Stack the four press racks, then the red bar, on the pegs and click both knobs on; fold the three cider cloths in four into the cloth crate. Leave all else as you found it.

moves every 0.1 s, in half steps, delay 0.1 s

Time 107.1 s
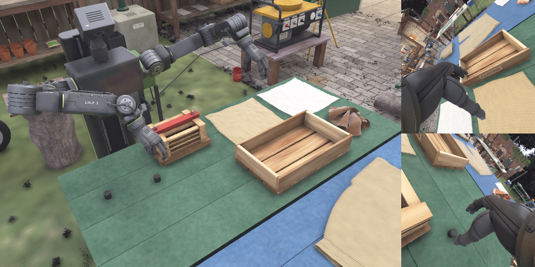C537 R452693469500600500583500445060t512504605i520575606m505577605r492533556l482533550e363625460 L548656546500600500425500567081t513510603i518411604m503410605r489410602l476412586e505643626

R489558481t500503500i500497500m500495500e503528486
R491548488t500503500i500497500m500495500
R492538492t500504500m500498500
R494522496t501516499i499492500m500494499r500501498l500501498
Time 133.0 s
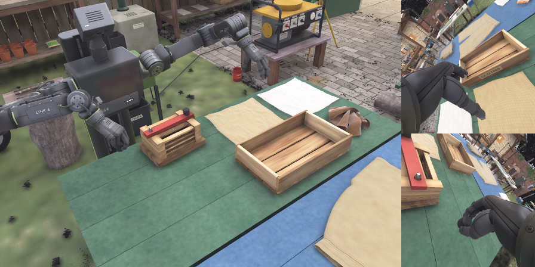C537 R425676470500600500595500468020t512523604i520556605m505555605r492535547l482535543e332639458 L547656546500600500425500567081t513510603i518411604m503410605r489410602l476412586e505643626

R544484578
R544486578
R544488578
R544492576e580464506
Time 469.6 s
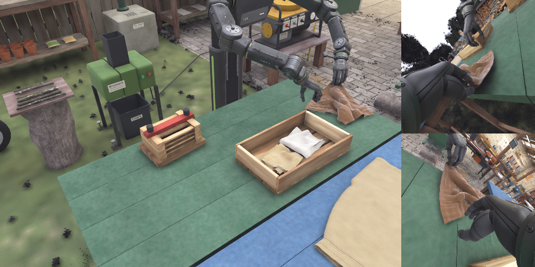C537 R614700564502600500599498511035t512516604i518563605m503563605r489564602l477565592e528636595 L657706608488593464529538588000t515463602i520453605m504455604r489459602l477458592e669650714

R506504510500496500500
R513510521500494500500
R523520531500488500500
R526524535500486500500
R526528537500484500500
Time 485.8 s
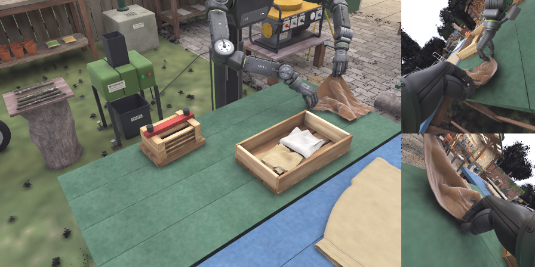C537 R621714575522597490588476459000t512533605i518546606m503545606r489546603l477548592e519656602 L655695608492596475530527592000t515463602i520453605m504455604r489460602l477458592e673633709

Rt500506499i500494499m500494499r500494500l500494500
Rt500508499i500493499m500493499r500494500
R498496502t500507499i500496499m500497499l500494500
Rt501516495i499491497m501495497
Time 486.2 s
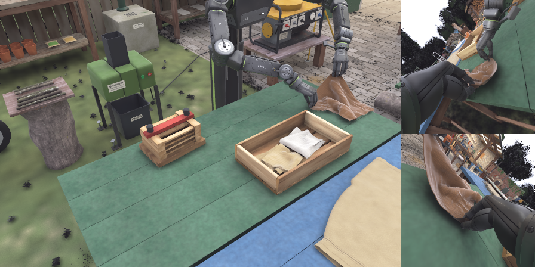C537 R621714575522597490588476459000t513533606i518544606m503542607r489539603l476542592e519656602 L655695608492596475530527592000t515463602i520453605m504455604r489460602l477458592e673633709

Rt503529488i498484493m501491495
Rt504534484i497481491m501489494
hold
hold
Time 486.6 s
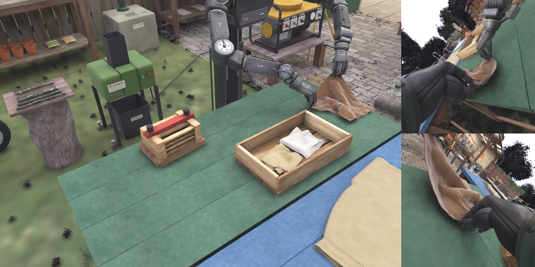C537 R621714575522597490588476459000t514537605i519544606m503539605r489538603l476539592e519656602 L655695608492596475530527592000t515463602i520453605m504455604r489460602l477458592e673633709

Rm501492496
hold
hold
hold
hold
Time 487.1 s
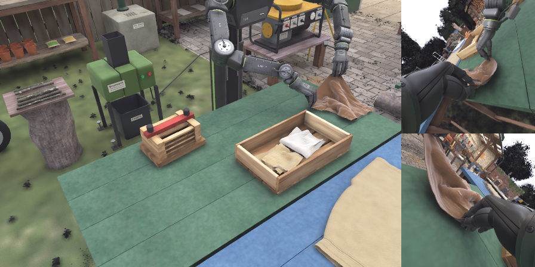C537 R621714575522597490588476459000t514538605i520544606m503538605r489538603l476539592e519656602 L655695608492596475530527592000t515463602i520453605m504455604r489460602l477458592e673633709

R498488502 L500492502502500500500
R496478502500502500500 L500484504504498498500
R494464502500502502500 L502474504504496498500
R492456504502504502500 L502466506506496498500
R490446506502504504500 L502458506506496498500
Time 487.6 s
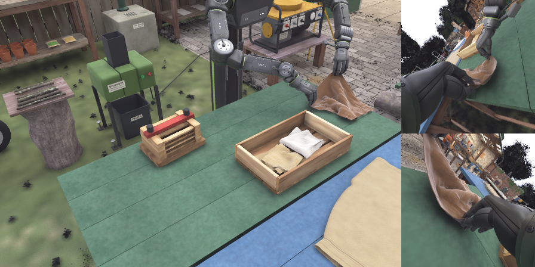C537 R620710575521597489588476458000t514538605i520544606m503538605r489538603l476539592e518654601 L655692608493597477529525592000t515463602i520453605m504455604r489460602l477458592e673630710

R490442506502504504500 L502454506506496498500
R490436506502504504500 L500452506506496498500
R490434506502504504500 L500448506508494498500
R490428506504504504500e493460484 L498444506508494498500
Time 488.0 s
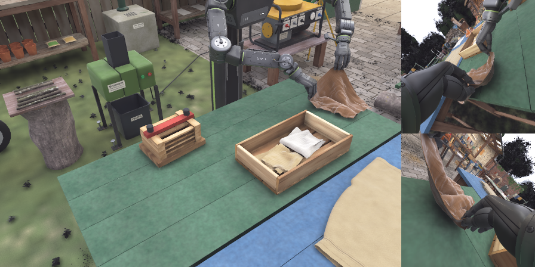C537 R619700576519598490587479455000t514538605i520545606m503538605r489538603l476539592e515649598 L656685609494598480527521594000t515463602i520453605m504455604r489460602l477458592e674624710

R488424505504504506500 L496440508508492498500
R488418507504506508500e499468488 L494438508508494498500e500454500
R486414509504506508500e497456486 L496436510508494496500
R486410509504506506500 L494434510508494496500
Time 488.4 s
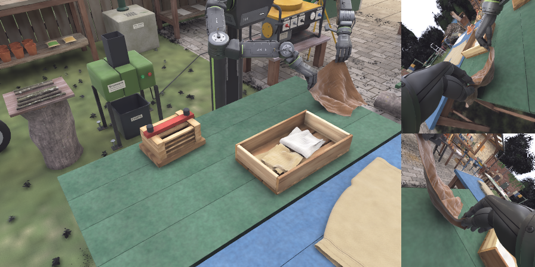C537 R617687576515599492586483452000t514538605i520545606m503538605r489538603l476539592e514642596 L656675610496599485523516596000t515463602i520453605m504455604r489460602l477458592e675616711

R486410509506504506500 L494434508508494498500
R486410509506504506500 L494436508508494498500
R488412509506504508500 L496438508506494498500
R487412511504506508500 L496438510506494498500
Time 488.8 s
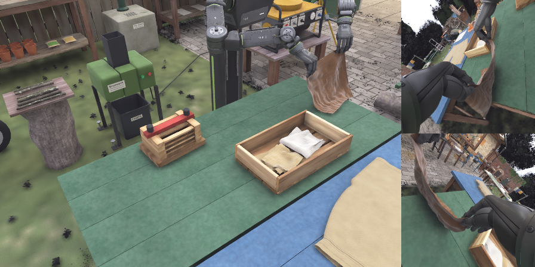C537 R614672578511599494585488449000t514538605i520545606m503538605r489538603l476539592e513634594 L655664611498599489520511597000t515463602i520453605m504455604r489460602l477458592e674610711

R487414511504504506500 L494438510506496500500
R487414513504504506500 L494438510506496500500
R487416511504504506500e506454494 L494440510506496498500
R489422512504504506500e508446494 L494444508506496498500
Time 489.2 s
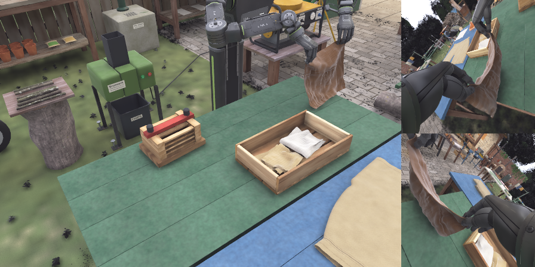C537 R612657580507600496584492447000t514538605i520545606m503537605r489538603l476539592e514627593 L655653613498600493517507598000t515463602i520453605m504455604r489460602l477458592e674605712

R490434510i496480491e504444496 L494452508506496498500
R492448510502502504500e502450496 L496464508
R494460508502502504500e502462500 L496470506
R496478506e504476500
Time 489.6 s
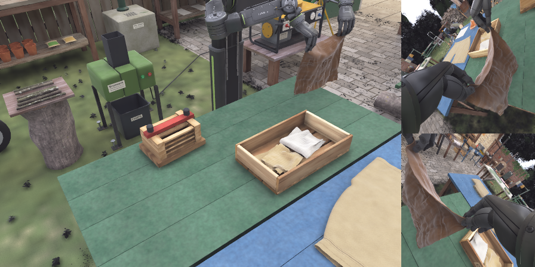C537 R610646581504600497584495445000t514539605i519545606m503537604r489538603l476539592e515618592 L654645614499600496515504599000t515463602i520453605m504455604r489460602l477458592e673601712

R498488502
R498496502
hold
hold
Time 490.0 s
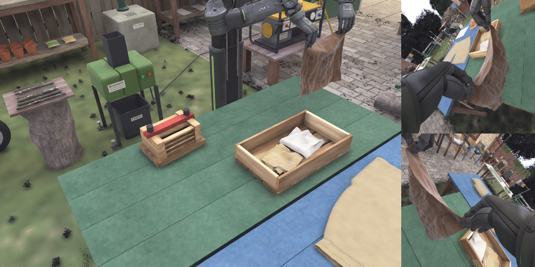C537 R610644581503600498583497445000t514539605i519546607m503537604r489538603l476539592e515617592 L654644614499600496515504599000t515463602i520453605m504455604r489460602l477458592e673601712

hold
hold
hold
hold
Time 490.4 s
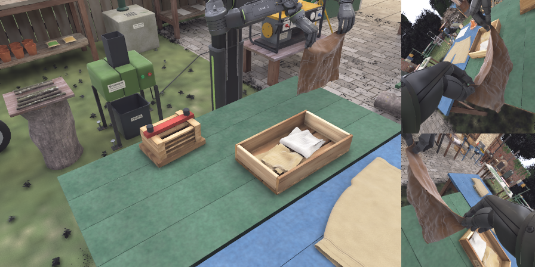C537 R610644581503600498583497445000t514539605i519546607m503537604r489538603l476539592e515617592 L654644614499600496515504599000t515463602i520453605m504455604r489460602l477458592e673601712

hold
hold
hold
hold
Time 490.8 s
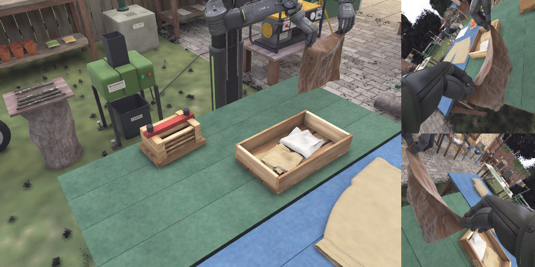C537 R610644581503600498584497445000t514539605i519546607m503537604r489538603l476539592e515617592 L654644614499600496515504599000t515463602i520453605m504455604r489460602l477458592e673601712

hold
hold
hold
hold
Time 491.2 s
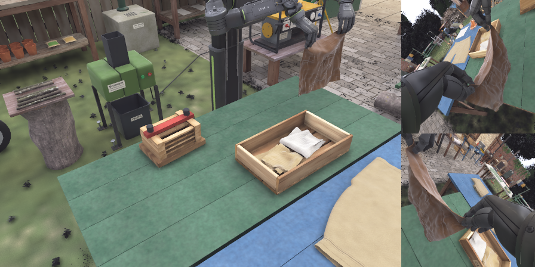C537 R610644581503600498584497445000t514539605i519546607m503537604r489538603l476539592e515617592 L654644614499600496515504599000t515463602i520453605m504455604r489460602l477458592e673601712

hold
hold
hold
hold
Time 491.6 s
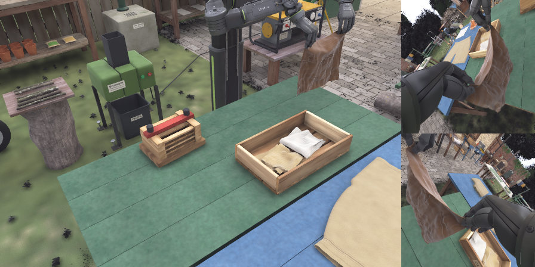C537 R610644581503600498584497445000t514539605i519546607m503537604r489538603l476539592e515617592 L654644614499600496515504599000t515463602i520453605m504455604r489460602l477458592e673601712

hold
hold
hold
hold
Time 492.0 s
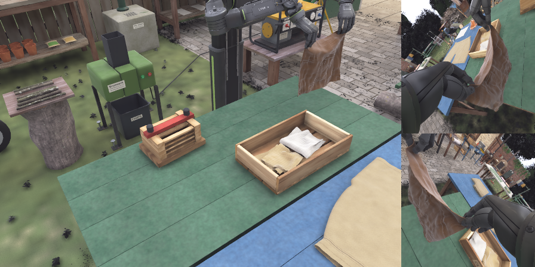C537 R610644581503600498584497445000t514539605i519546607m503537604r489538603l476539592e515617592 L654644614499600496515504599000t515463602i520453605m504455604r489460602l477458592e673601712

hold
hold
hold
hold
